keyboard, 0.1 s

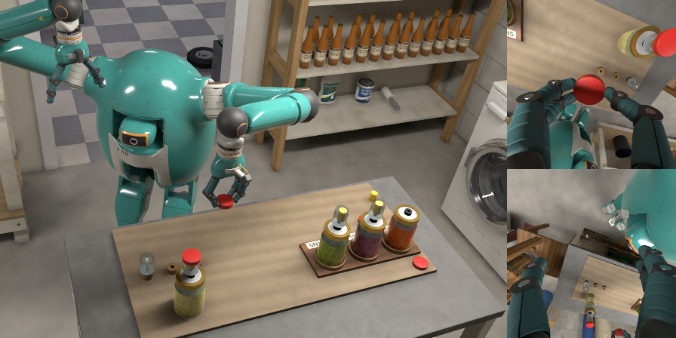R -394 863 1351, 0 100 0, 70 0 71, 126, tips 0 -75 146, 12 74 147, -12 74 147. L 27 982 1088, -1 100 0, -80 -1 -60, 37, tips 0 25 145, 12 -29 146, -12 -28 147. Base. Camera 1259, 7 63 78, 99 -10 0

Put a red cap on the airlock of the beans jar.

L> d22 r3 w8 q1 x15
